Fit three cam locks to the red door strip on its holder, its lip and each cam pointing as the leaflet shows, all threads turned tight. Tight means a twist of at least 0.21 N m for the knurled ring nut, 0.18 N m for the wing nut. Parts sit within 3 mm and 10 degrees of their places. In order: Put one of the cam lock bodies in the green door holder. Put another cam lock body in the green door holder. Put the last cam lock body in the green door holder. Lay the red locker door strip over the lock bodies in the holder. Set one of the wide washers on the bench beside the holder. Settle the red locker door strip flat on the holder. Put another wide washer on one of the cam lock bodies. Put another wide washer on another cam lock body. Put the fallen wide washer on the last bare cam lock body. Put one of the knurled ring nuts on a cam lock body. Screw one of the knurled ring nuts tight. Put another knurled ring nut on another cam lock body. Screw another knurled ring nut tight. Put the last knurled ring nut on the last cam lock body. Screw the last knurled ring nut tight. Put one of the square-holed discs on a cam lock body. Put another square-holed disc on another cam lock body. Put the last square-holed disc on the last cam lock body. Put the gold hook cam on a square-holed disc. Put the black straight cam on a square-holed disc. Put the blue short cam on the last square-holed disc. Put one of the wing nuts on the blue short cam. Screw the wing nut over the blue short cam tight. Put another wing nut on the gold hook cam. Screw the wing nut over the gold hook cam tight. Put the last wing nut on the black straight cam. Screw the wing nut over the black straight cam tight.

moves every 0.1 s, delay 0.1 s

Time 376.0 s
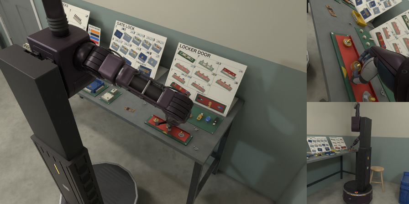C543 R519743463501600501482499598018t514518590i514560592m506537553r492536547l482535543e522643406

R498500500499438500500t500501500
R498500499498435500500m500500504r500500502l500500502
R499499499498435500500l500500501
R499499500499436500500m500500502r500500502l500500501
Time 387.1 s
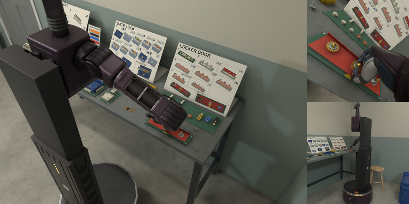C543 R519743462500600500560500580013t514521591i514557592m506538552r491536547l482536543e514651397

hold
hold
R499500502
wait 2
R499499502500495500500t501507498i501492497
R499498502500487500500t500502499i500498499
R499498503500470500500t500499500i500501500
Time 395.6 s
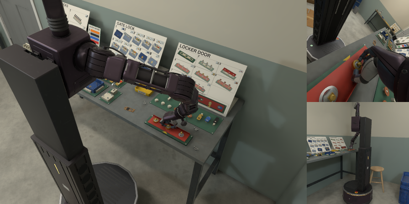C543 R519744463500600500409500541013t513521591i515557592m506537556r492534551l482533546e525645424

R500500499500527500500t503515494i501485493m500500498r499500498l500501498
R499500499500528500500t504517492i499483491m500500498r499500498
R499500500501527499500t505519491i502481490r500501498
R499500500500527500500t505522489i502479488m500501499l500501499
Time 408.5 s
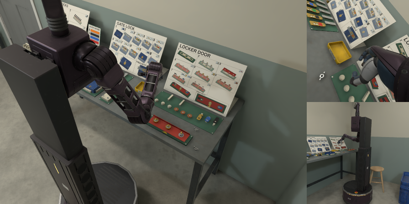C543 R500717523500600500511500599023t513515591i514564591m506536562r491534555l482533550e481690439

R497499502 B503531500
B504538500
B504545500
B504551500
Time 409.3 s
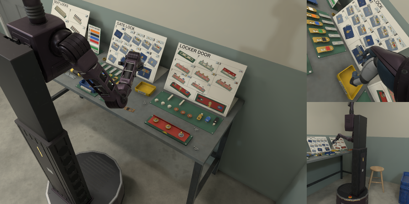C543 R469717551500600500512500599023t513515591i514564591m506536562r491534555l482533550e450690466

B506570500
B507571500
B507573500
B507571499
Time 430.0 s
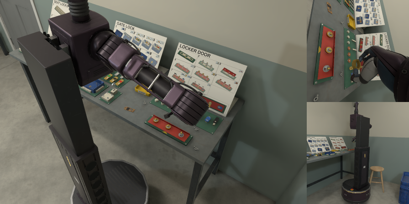C543 R535708452537593507483500599013t514521590i515557591m506537553r492535547l482535543e524623377

R501535499500517500500
R500543499500524500500
R500546498500526500500
R500545498500524499500
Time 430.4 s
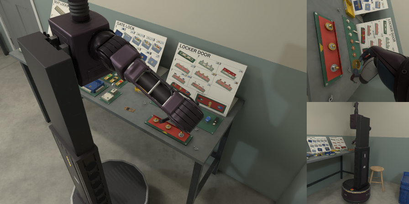C543 R536724451537593496512500599013t514521590i515557591m506537553r492535547l482535543e521638381

R500539499499519499500
R500531500499513500500
R500522500500508500500
R500514500
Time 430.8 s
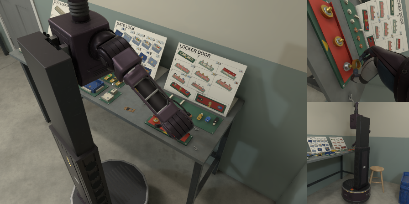C543 R536737450535593489531500595013t514521590i515557591m506537553r492535547l482535543e516650385

R500508500
hold
hold
hold
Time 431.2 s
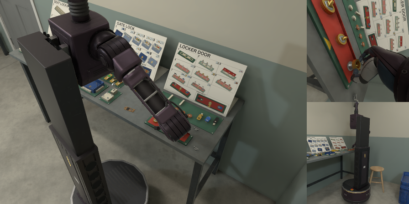C543 R536740450535593488532500595013t514521590i515557591m506537553r492535547l482535543e516651385

hold
R499500501
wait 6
R500500500
R500500499
R501501498
R500501499
R500502500
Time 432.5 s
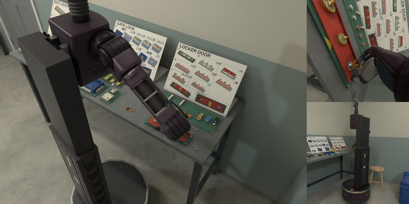C543 R536740450535593488532500595013t514521590i515557591m506537553r492535547l482535543e515651385

R499503501499500500500
R499504501
R499503501e502501503
R499503501
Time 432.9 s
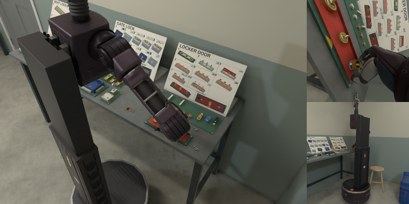C543 R536742450535593488532500595013t514521590i515557591m506537553r492535547l482535543e515652386

R500503501
R499504500
hold
R499503500500500500500
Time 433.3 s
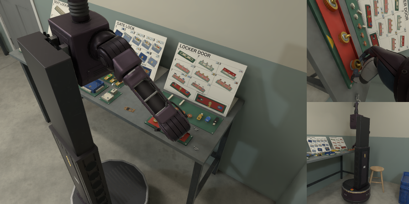C543 R536742450535593488532500595013t514521590i514557591m506537553r492535547l482535543e515653387

hold
hold
hold
R499500500
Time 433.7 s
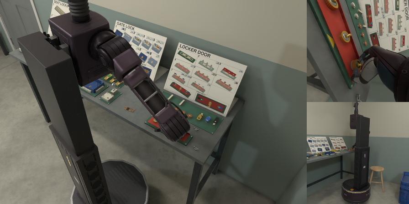C543 R536743450535593488532500595013t513522590i514557591m506537553r492535547l482535543e515653387

R499499500t502505498r500501499
R499497500
R499495500501500502500
R500495500502500507500
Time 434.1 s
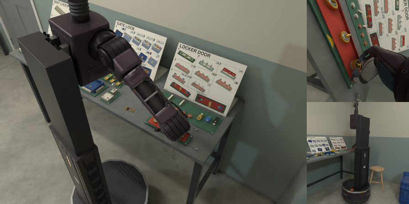C543 R536742450534593488532500595013t515522590i514557592m506537553r492536547l482535543e516652386

R500496500504500512500
R501496500504500514500
R501496501505500514500
R501497501504500511500
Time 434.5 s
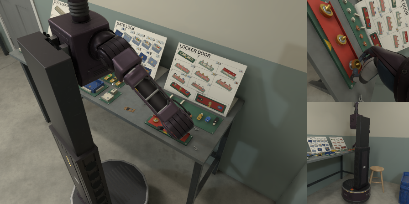C543 R536741450518598494532500595013t515521590i514557592m506537553r492536547l482535543e519648386

R501498501503500509500
R500499501502500506500
R500499501501500503500
R500499501500500502500
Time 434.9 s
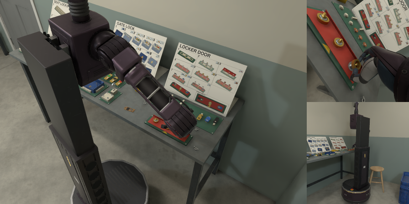C543 R536741450509600497532500595013t515521590i514557592m506537553r492536547l482535543e520646386

R500499501
hold
hold
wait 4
R499500501500500498500t499505498
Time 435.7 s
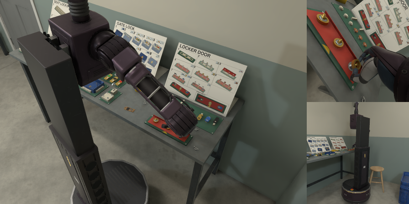C543 R536740450508600497532500595013t515521590i514557592m506537553r492536547l482535543e521646386

R499500501499500497500
R499501500498500494500
R500501501498500492500
R499501501498500491500
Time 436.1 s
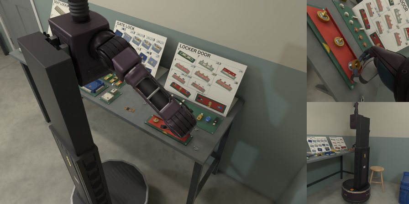C543 R536741450515599495532500595013t515522590i514557592m506537553r492536547l482535543e519647386

R499500501498500492500
R499500501498500494500
R500500501
hold
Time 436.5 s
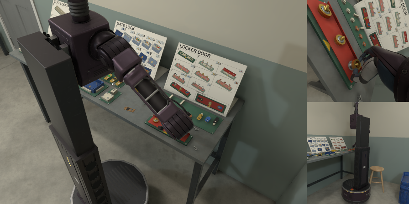C543 R536741450523597493532500595013t515522590i514557592m506537553r492536547l482535543e517649385

R500500500500500499500
hold
hold
hold
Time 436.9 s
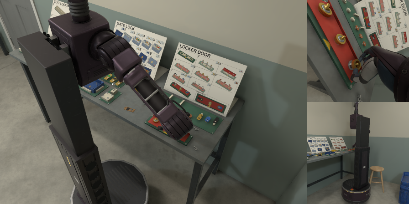C543 R537741450524597493532499595013t515522590i514557592m506537553r492536547l482535543e517649385

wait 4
R500500501499500500500
R500501502
hold
R499502501
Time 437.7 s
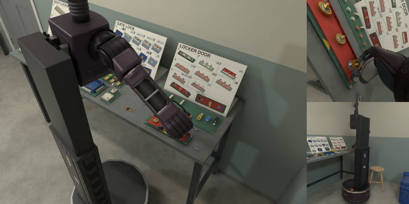C543 R537741450524597492532500595013t515522590i514557592m506537553r492536547l482535543e517650386

R499502500
R499503500
R499503501
R499503501
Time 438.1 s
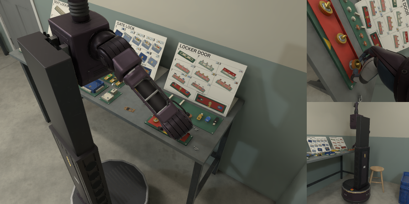C543 R537743450524597492532500595013t515522590i514557592m506537553r492536547l482535543e517650386

R499503501
hold
hold
R500500501
hold
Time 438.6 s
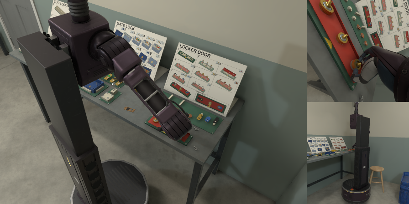C543 R537743450524597492532500595013t514522590i514557591m506537553r492536547l482535543e517651386

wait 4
R499500500500506500500
R499500500500513500500
R499500500500522500500
R499500500500529500500
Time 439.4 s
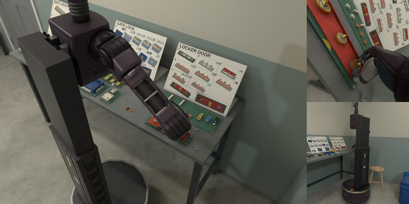C543 R537743450522597490543500590013t514522590i515557591m506537553r492536547l482535543e515653386

R499500500500533500500
R498501500500532500500
R498500500500521500500
R499500501
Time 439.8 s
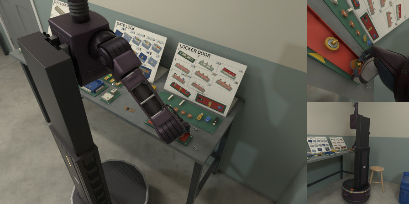C543 R536743449516597482576500565013t514522590i515557591m506537553r492536547l482535543e510659388

hold
hold
R499499502500498500500t500502499i500496499
R498498503500496500500t499500500i500499500
